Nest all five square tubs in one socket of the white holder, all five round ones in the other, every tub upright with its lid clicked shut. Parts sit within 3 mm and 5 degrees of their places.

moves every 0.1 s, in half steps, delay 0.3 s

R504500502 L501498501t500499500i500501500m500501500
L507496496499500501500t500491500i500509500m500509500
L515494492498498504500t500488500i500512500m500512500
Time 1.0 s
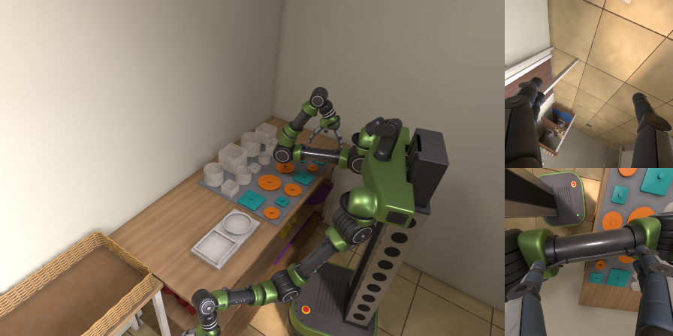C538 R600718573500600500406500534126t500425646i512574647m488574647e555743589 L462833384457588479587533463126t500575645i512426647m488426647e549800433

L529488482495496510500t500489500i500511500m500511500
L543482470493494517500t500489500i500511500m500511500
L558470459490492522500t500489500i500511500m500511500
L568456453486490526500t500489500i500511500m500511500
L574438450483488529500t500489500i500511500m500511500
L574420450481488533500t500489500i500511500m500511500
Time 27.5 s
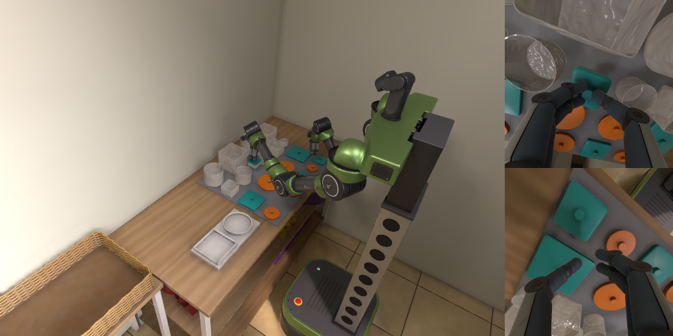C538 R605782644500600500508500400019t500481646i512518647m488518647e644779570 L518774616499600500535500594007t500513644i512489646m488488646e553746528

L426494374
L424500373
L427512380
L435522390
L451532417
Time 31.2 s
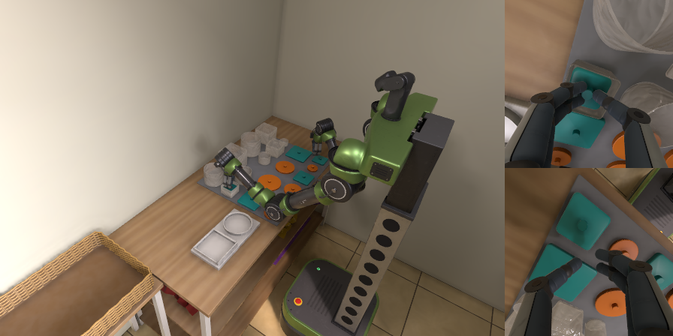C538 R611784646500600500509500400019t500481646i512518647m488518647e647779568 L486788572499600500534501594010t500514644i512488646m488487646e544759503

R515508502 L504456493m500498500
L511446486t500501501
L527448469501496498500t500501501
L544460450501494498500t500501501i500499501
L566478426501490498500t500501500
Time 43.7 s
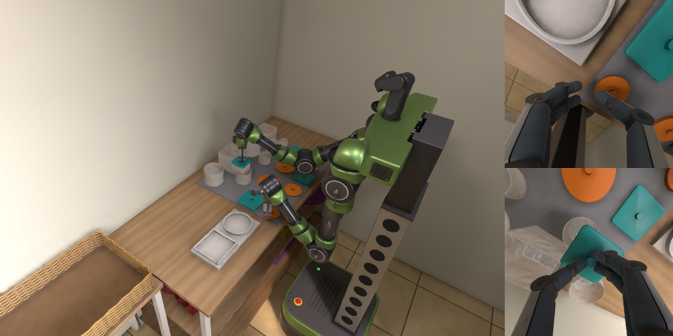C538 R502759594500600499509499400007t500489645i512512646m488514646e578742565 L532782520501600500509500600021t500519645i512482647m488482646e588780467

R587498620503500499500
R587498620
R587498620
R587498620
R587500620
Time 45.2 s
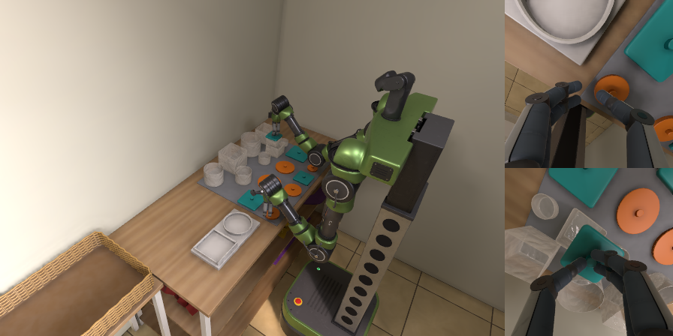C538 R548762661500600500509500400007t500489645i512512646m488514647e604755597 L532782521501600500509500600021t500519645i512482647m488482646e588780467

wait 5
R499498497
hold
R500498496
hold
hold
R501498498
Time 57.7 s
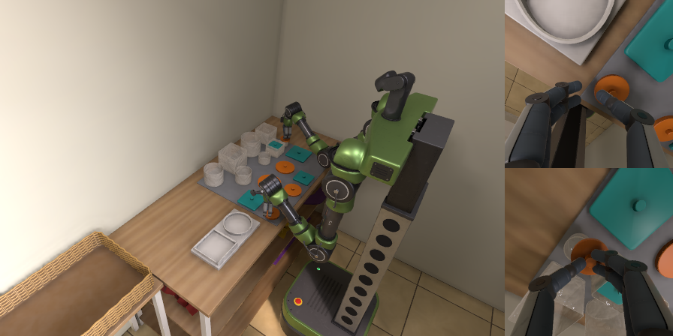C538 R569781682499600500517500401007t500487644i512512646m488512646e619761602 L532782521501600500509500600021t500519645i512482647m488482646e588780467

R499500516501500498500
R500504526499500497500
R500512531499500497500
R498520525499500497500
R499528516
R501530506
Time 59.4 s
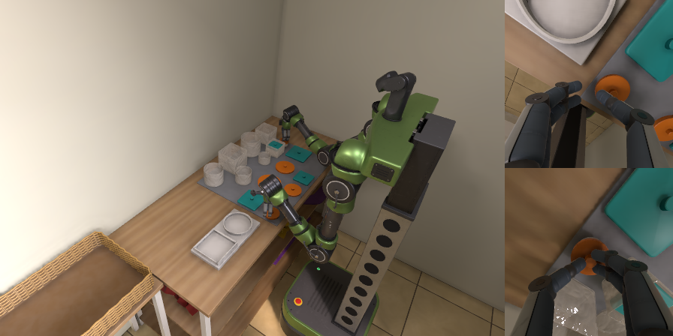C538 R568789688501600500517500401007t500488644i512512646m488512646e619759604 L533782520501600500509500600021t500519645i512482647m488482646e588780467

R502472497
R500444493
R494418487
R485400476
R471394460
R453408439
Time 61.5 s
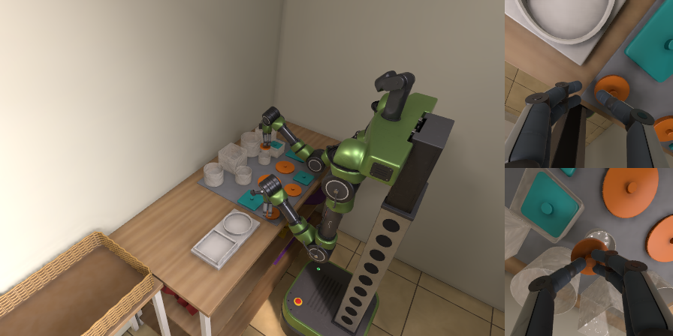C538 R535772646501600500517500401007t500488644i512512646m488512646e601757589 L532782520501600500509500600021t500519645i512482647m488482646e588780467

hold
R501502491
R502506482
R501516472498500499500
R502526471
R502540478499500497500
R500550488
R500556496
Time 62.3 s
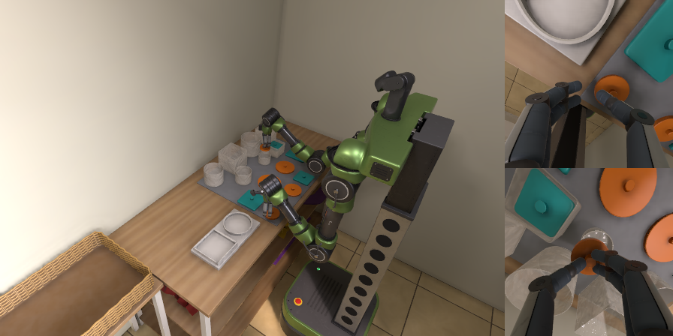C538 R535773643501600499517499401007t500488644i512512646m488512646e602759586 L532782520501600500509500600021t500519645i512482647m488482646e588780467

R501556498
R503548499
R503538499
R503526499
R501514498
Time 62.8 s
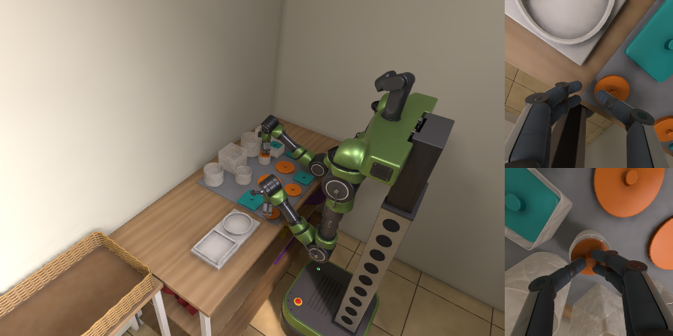C538 R535783641502600499517499401007t500488644i512512646m488512646e605761584 L532782520501600500509500600021t500519645i512482647m488482646e588780467

hold
hold
Rt500506498i500494498m500494498
Rt500502499i500498499m500498499
Rt500499500i500501500m500501500
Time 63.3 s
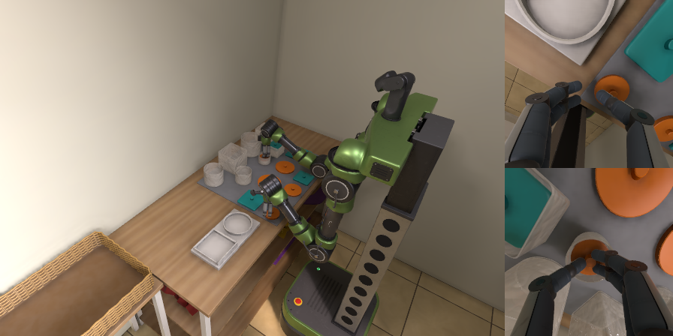C538 R535788641502600499517499401007t500488644i512512646m488512646e606763583 L532782520500600500509500600021t500519645i512482647m488482646e588780467

Rt500498500i500502500m500502500
Rt500497500i500504500m500504500
Rt500496500i500504500m500504500
Rm500504500
Ri500503500
Rt500497501m500503501
Ri500503501
R503498499i500502501
Ri500500501
R503494499
R503484499i500499500m500502500
R503470499t500499500m500501500
R507454497i500501500
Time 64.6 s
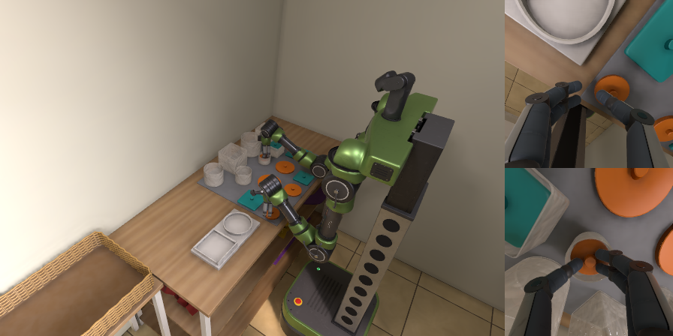C538 R535788641502600499517499401018t500482645i512518646m488517646e606763583 L532782520501600500509500600021t500519645i512482647m488482646e588780467

R515444491
R537448476
R558458461t500499501
R586478443
R605492432499500502500
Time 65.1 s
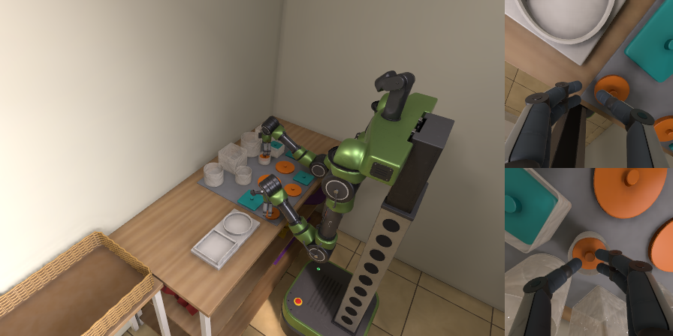C538 R536781640502600500517499401020t500481645i512518647m488518646e606762584 L532782520501600500509500600021t500519645i512482647m488482646e588780467

R618504423
R623508419
R624510418500500500500
R626510417
R625512419500500500500
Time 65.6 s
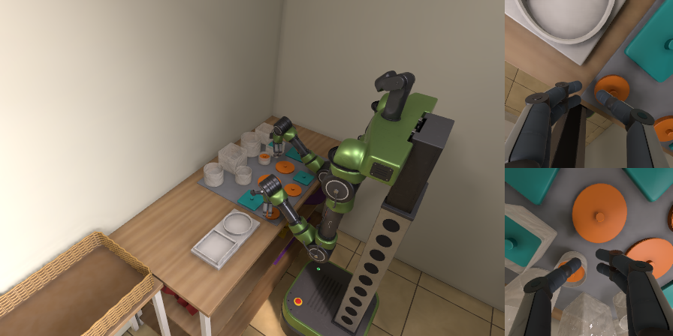C538 R555777628500600500517500401021t500480646i512518647m488518646e621772575 L532782520501600500509500600021t500519645i512482647m488482646e588780467

R622514421
R606520430
R589530443
R561540460
R537546476500500500500
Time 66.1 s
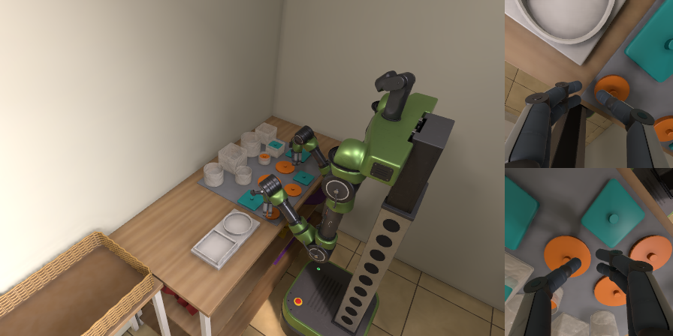C538 R577779613499600500517501401021t500480646i512518647m488518646e639779564 L532782520501600500509500600021t500519645i512482647m488482646e588780467

R517540487
R509530494
R504518498
hold
hold
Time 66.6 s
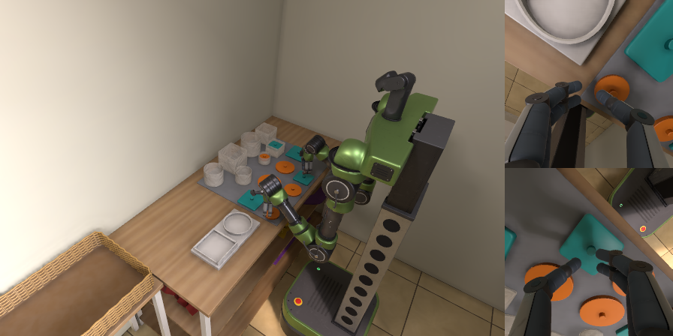C538 R590788605499600500517500401021t500480646i512518647m488518646e657780554 L532782520501600500509500600021t500519645i512482647m488482646e588780467

hold
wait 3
R501502498
R501506498
R501512498498500499500
R503520499
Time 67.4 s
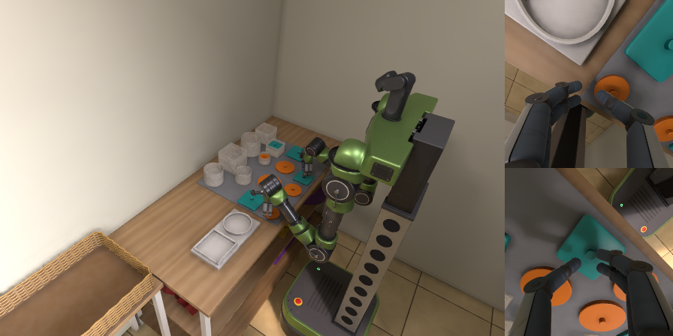C538 R590789605499600500517500401021t500480646i512518647m488518646e658780554 L532782520501600500509500600021t500519645i512482647m488482646e588780467

R503524499
R503526499
R501522498
R501516498
hold
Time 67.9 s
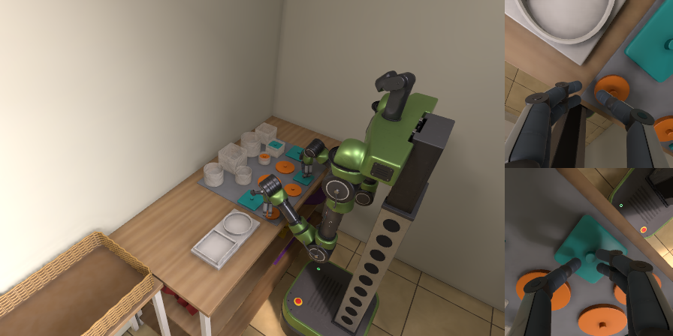C538 R590793605500600500517500401021t500480646i512518647m488518646e660780553 L532782520501600500509500600021t500519645i512482647m488482646e588780467

hold
Rt500504500i500496500m500497500
Rt500505500i500495500m500496500
hold
Rt500505500i500495500m500496500
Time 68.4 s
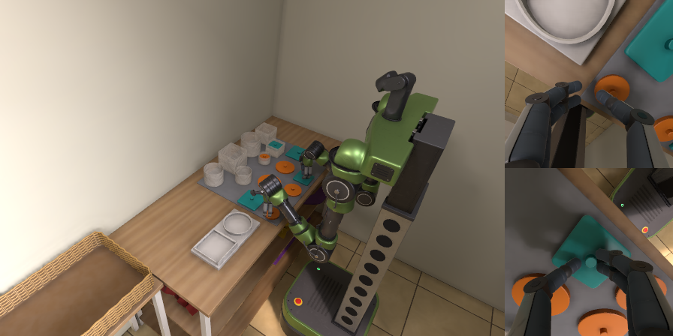C538 R590795605500600500517500401020t500481645i512518647m488518646e660780552 L532782520501600500509500600021t500519645i512482647m488482646e588780467

R502508497t500505500i500499500m500501500
Rt500505500m500501500
Rt500506500
Rt500506500
Rt500506500
R502508497t500506500
Rt500503499i500497499m500498500
Rt500506497i500493498m500495499
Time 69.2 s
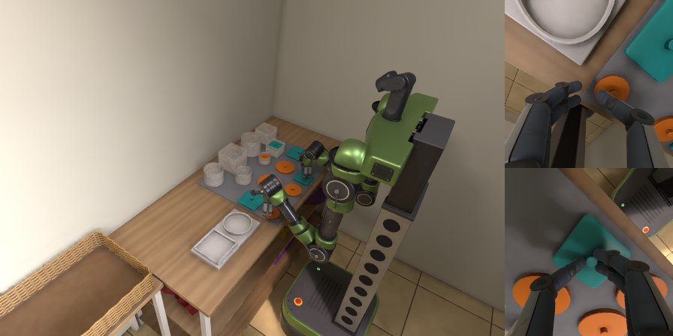C538 R590795605500600501517501401011t500488646i512515647m488516647e660780552 L532782520501600500509500600021t500519645i512482647m488482646e588780467

Rt500510495i500490496m500492497
Rt500511495i500490496m500492497
hold
Ri500491497
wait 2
R502504497
R502498497
R500486500
R495472508
R480454528
R464444548
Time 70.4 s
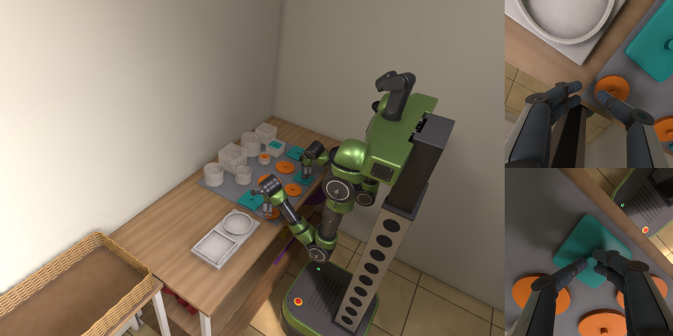C538 R590795605500600500517500401007t500490645i512514646m488514646e660780553 L532782521501600500509500600021t500519645i512482647m488482646e588780467

R448442574
R436444592
R426446605
R423450610
R421452613
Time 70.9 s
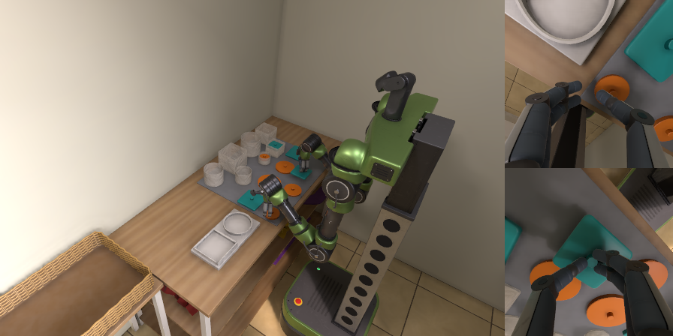C538 R583786614500600499517499401007t500490645i512514646m488514646e644779562 L532782520501600500509500600021t500519645i512482647m488482646e588780467

R421456613
R420462615
R420468615
R424474608
R430480598
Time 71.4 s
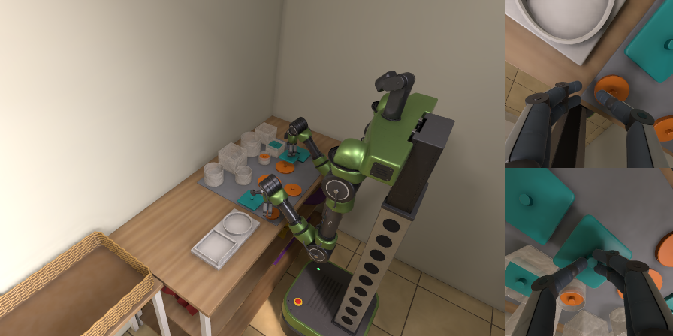C538 R569777634500600499517499401007t500490645i512514646m488514646e626774577 L532782521500600500509500600021t500519645i512482647m488482646e588780467

R445486574
R462490552
R480494528
hold
hold
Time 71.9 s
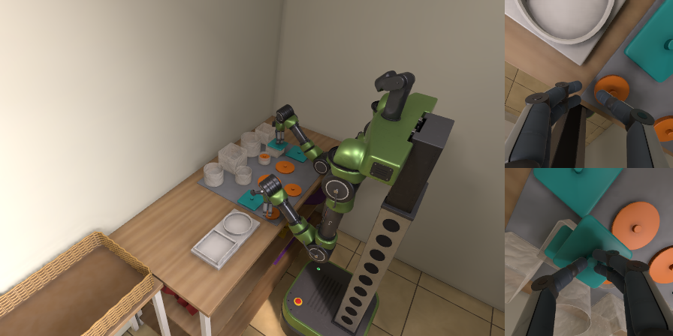C538 R553772656501600499517499401007t500490645i512514646m488514646e611762592 L532782521500600500509500600021t500519645i512482647m488482646e588780467

R501498498502500501500
hold
hold
hold
R503500507
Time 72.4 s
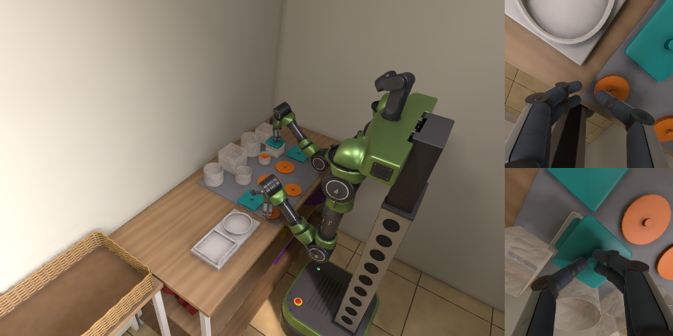C538 R551771660500600500517500401007t500490645i512514646m488514646e609760594 L532782521501600500509500600021t500519645i512482647m488482646e588780467

R506500516
R509506527503500499500
R510512533
R509522527
R508528517
R503530507
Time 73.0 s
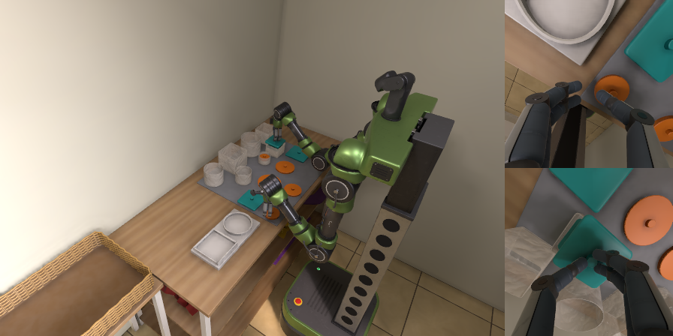C538 R551772662500600500517500401007t500490645i512514646m488514646e610760595 L532782521501600500509500600021t500519645i512482647m488482646e588780467

R502530501
R501530498
R501530498
R501526498
R501524498
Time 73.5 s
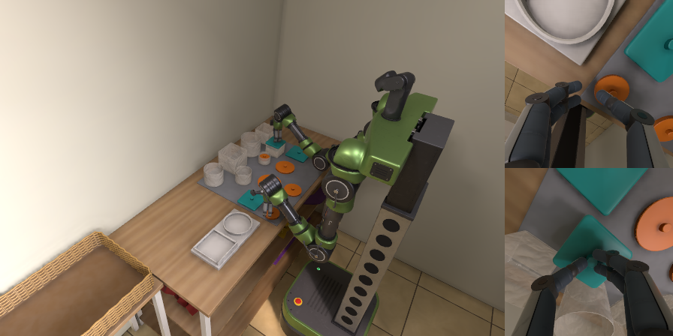C538 R552777666500600501517501401007t500490645i512514646m488514646e611760596 L532782521501600500509500600021t500519645i512482647m488482646e588780467

hold
R501522498
hold
hold
R501520498t500511495i500490497m500492497
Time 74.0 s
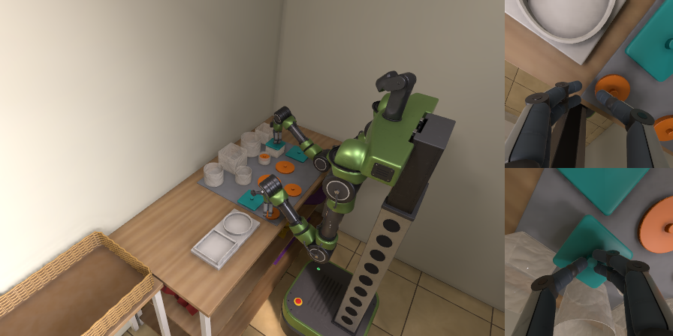C538 R552780666500600502517502401007t500490645i512514646m488514646e612761595 L533782520500600500509500600021t500519645i512482647m488482646e588780467

R501514498t500512495
R501502498
R501484498
R501458498
R501428498
R502400501
R500386504
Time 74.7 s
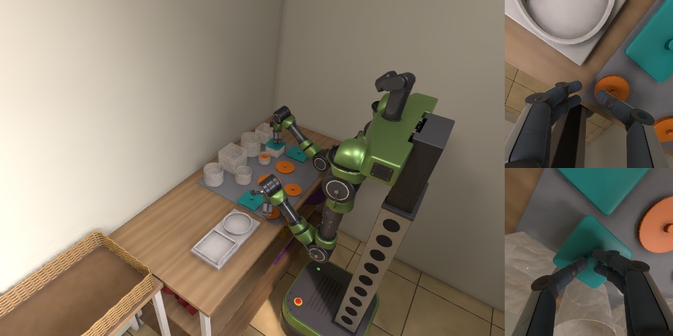C538 R552779666501600501517501401007t500490645i512514646m488514646e612761595 L532782521501600500509500600021t500519645i512482647m488482646e588780467

R491382518
R482386536
R470406559
R459428578
R450462594
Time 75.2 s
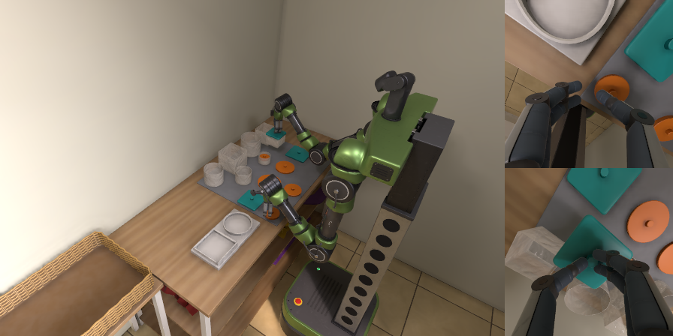C538 R551759668500600501517501401007t500490645i512514646m488514646e606754601 L532782520500600500509500600021t500519645i512482647m488482646e588780467

R444488602
R448510597
R455520585501500503500
R469522561
R480518539501500503500
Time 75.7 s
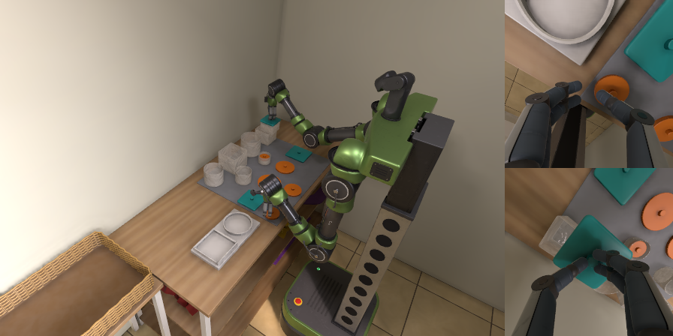C538 R541749686501600500517500401007t500490645i512514646m488514646e597736613 L532782521500600500509500600021t500519645i512482647m488482646e588780467

R490512520
hold
L501500498
hold
hold
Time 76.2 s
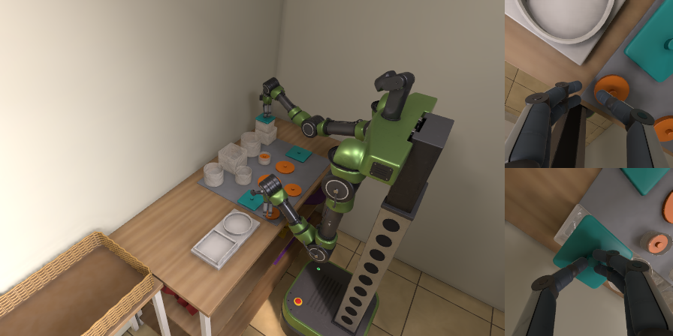C538 R536753697500600500517500401007t500490645i512514646m488514646e595724619 L532782521500600500509500600021t500519645i512482647m488482646e588780467

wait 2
R503492502
R509488508501500498500
R514488516
R518496523502500497500
R517514522
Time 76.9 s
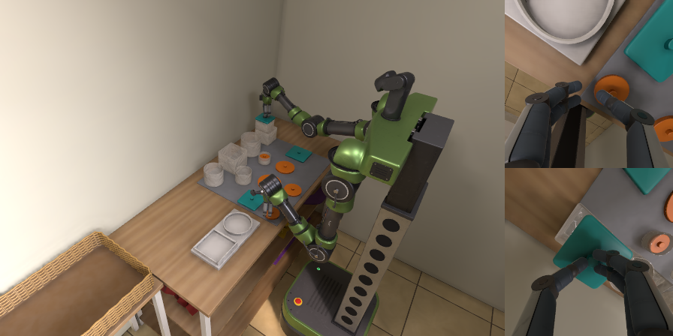C538 R536753697500600500517500401007t500490645i512514646m488514646e595724619 L532782521501600500509500600021t500519645i512482647m488482646e588780467

R514532519
R509554508
R505570503
R504580498
R502582497
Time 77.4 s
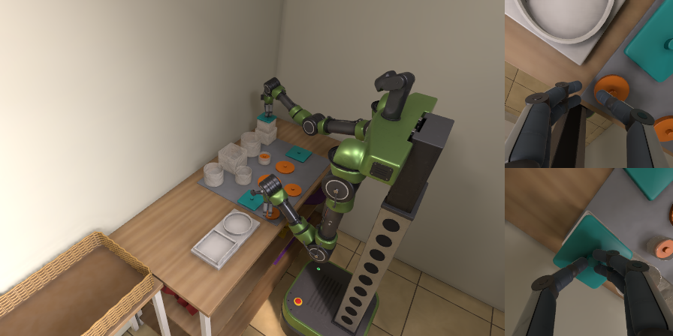C538 R538755702502600501517500401007t500490645i512514646m488514646e596722621 L532782521500600500509500600021t500519645i512482647m488482646e588780467

R502576497
R502568497
R501552498
R502538497
R501522498
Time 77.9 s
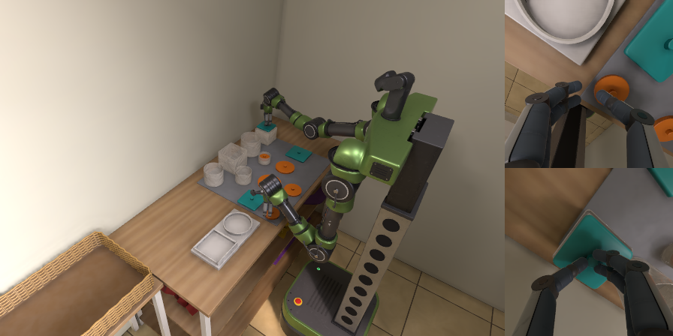C538 R539772702502600501517500401007t500490645i512514646m488514646e597727620 L532782521500600500509500600021t500519645i512482647m488482646e588780467

R502512497
hold
hold
Rt500509496i500492497m500494498 L506502506
R501498498499500502500t500503499i500497499m500498499 L513508517
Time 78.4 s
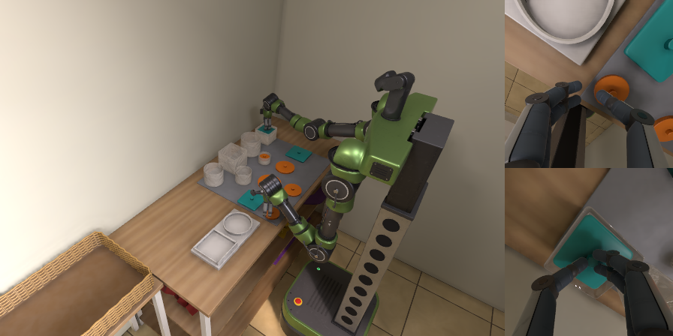C538 R539779702502600501517501401007t500490645i512514646m488514646e598728619 L532782521500600500509500600021t500519645i512482647m488482646e588780467

Rt500499500i500501500m500501500 L522518536
R502498497498500503500t500498500i500502500m500502500 L532524551502502501500
R502496497t500497500i500503500m500503500 L536530559
R502494497t500497500i500504500m500503500 L536530556
R501486498t500497500m500503500 L526524541
R501476498t500495500i500502500m500501500 L515516524
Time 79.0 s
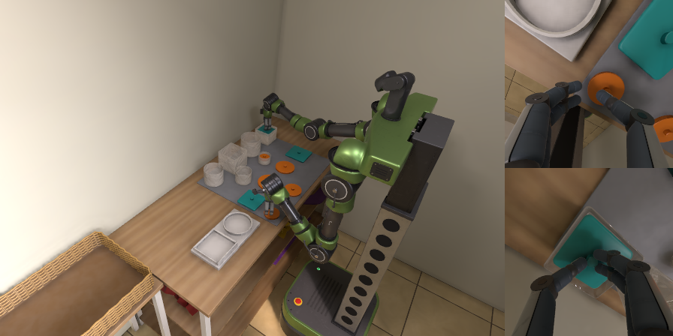C538 R539779702501600500517500401010t500489645i512515646m488516646e598728619 L535785526500600500509500600021t500519645i512482647m488482646e589780466

R501464498500494500500i500499500m500499500 L508508510
R502454497500488500500t500496500i500499500
R502450497500482500500m500499500
R502450497502476501500 L501500498
R501460498500478500500
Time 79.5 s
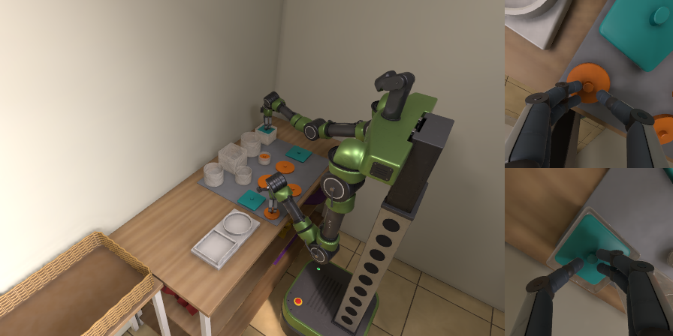C538 R539775702500600500519500402019t500483645i512519646m488518646e598728620 L540789534500600500509500600021t500519645i512482647m488482646e591780465

R501472498500482500500
Rm500501501
hold
R502494497
hold
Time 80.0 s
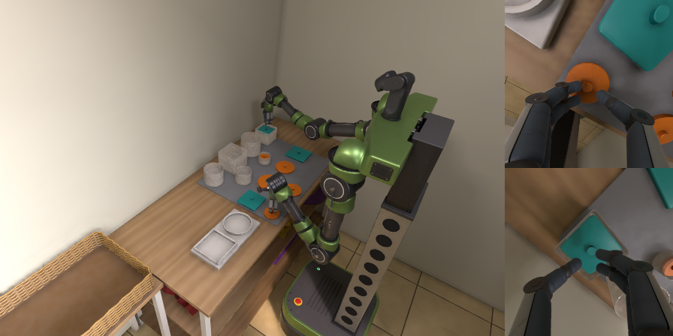C538 R539767702500600500532500405020t500481645i512518646m488518646e599728621 L540790534500600500509500600021t500519645i512482647m488482646e591780465

hold
hold
L501502498
L501506498
L501512498
L501520498
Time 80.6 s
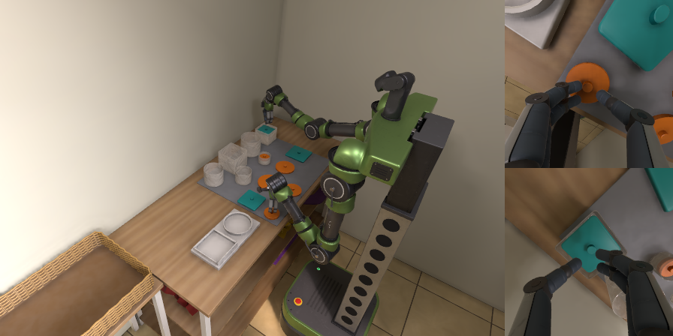C538 R539766702500600500533500406020t500481645i512518646m488519647e599728621 L540790534500600500509500600021t500519645i512482647m488482646e591780465

L501524498
L501526498
L501522498
L501516498
hold
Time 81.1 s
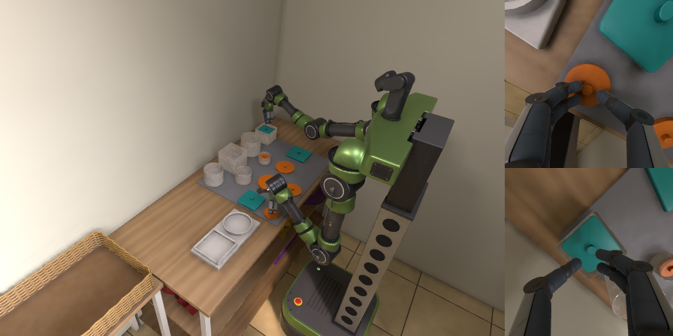C538 R539766702500600500533500406020t500481645i512518646m488519647e599728621 L540793534500600500509500600021t500519645i512482647m488482646e592780463

hold
Lt500496500i500505500m500504500
hold
hold
Lt500496500m500504500
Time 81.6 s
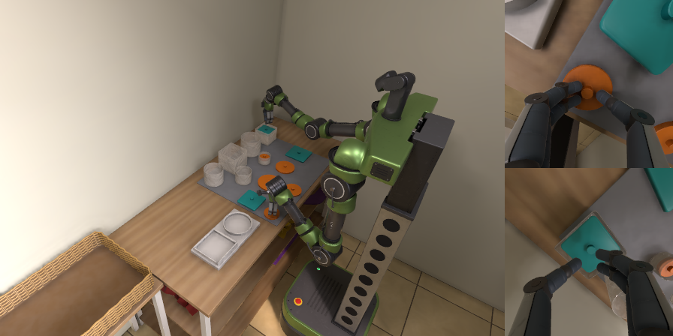C538 R539766702500600500533500406020t500481645i512518646m488519647e599728621 L540795534500600500509500600020t500519645i512482646m488482646e593780463

Lt500496500i500505500m500504500
Lt500496500
Lt500495500i500506500m500504500
Lt500501500m500499500
Lt500501500
Li500506500
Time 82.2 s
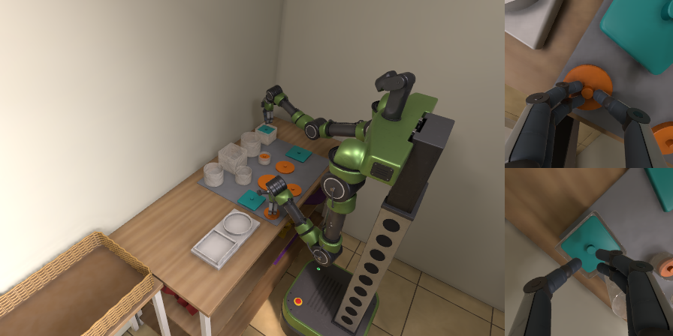C538 R539766702500600500533500406020t500481645i512518646m488519647e599728621 L540795534500600500509500600013t500515646i512482647m488488646e593780463

Li500506500
hold
Li500507499
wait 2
Lt500499500i500502499
Lt500495498i500505498m500503499
Lt500491497i500508497m500506498
Lt500489495i500510496m500508497
Lt500491496
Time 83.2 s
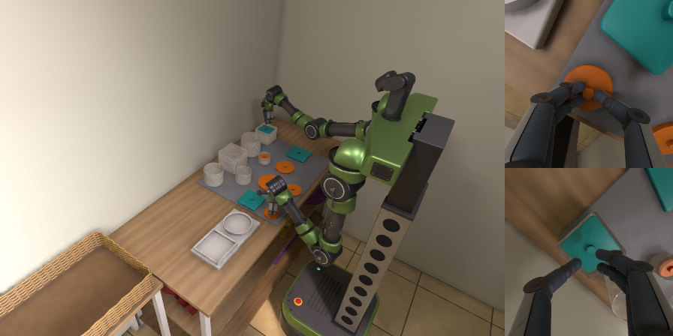C538 R539766702500600500533500406020t500481645i512518646m488519647e599728621 L540795534500600500509500600011t500515646i512486647m488487646e593780463

Li500510497
Lt500492497i500509498
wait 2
L501502498
L500496500
L502482508
L500468522
L499456554500500500500
L498454584
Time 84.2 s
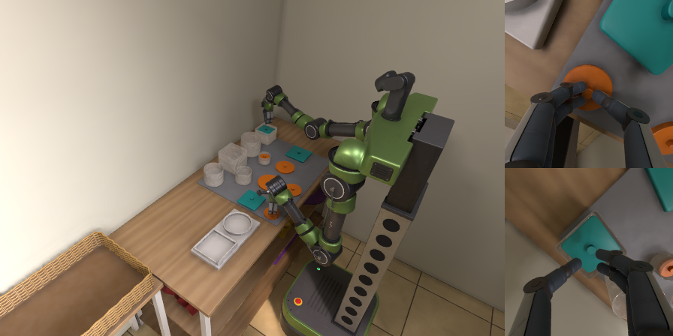C538 R539766702500600500533500406020t500481645i512518646m488519647e599728621 L540795534500600500509500600007t500513644i512488646m488489646e593780463

L498458615
L497468631
L498474641
L499478644
L498480644
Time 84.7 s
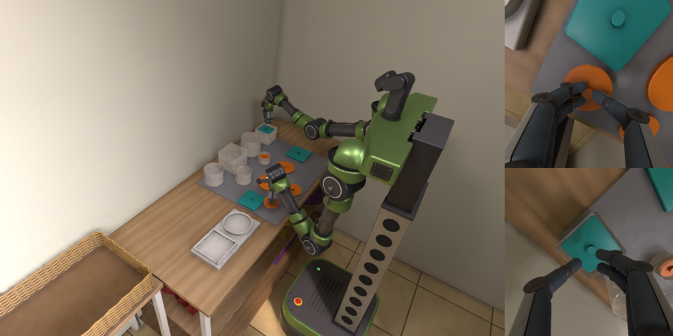C538 R539766702500600500533500406020t500481645i512518646m488519647e599728621 L540787549500600500509500600007t500513644i512488647m488489646e584780473

L498480644
L496482644
L496482644
L496482644
L497480643
